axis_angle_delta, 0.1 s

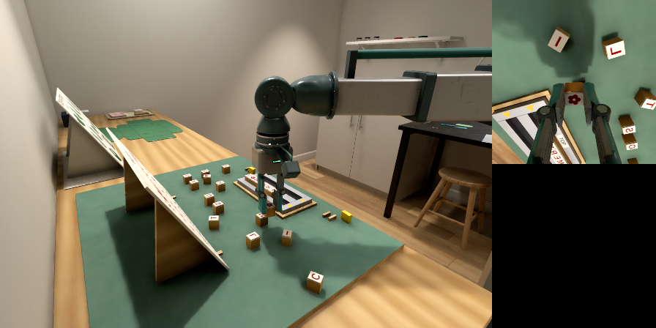R 590 -421 77, 0 0 -100, 96 -28 0, 21. Base. Camera 899 -44 370, -51 -77 -38, -83 55 -1

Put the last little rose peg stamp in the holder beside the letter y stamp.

position: -5.9 -4.5 -0.1; rotation: -0.02 0.01 1.00 11.2; gripper: 1.2
base: 0.0 0.0 0.0
